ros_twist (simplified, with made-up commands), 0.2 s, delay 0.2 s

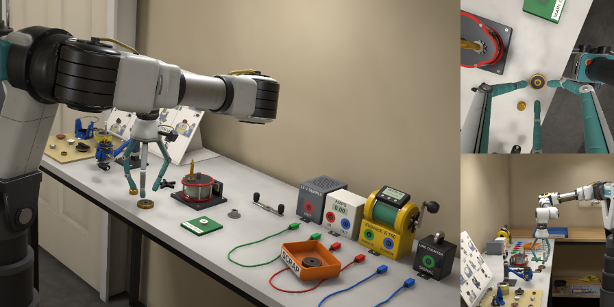R 479 12 47, 0 0 -100, -90 44 0, 50, tips 0 -31 199, 27 16 199, -27 16 200. Base. Camera -752 -937 715, 82 46 -33, 52 -85 9

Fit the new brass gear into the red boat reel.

twist: {linear: {x: 0.001, y: -0.025, z: -0.087}, angular: {x: 0.00, y: 0.00, z: 0.00}}
gripper: {position: 0.058}
thumb: {thumb_x: 0.000, thumb_y: 0.000, thumb_z: 0.000}
index: {index_x: 0.000, index_y: 0.000, index_z: 0.000}
middle: {middle_x: 0.000, middle_y: 0.000, middle_z: 0.000}
cmd_vel: {linear: {x: 0.000, y: 0.000}, angular: {z: 0.00}}
